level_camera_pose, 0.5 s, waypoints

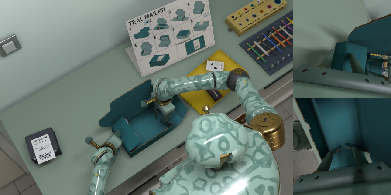R 52 1492 687, -5 100 -7, -56 3 82, 62. L -150 1491 576, 10 70 71, 68 -57 46, 50. Base. Camera 1570, -1 89 46, 100 1 0
R513873422495600493444503582062 L463873394510570571568443546050 B500500500

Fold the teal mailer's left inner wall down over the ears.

R513875422496600492444504582062 L464880397471580553582492557033
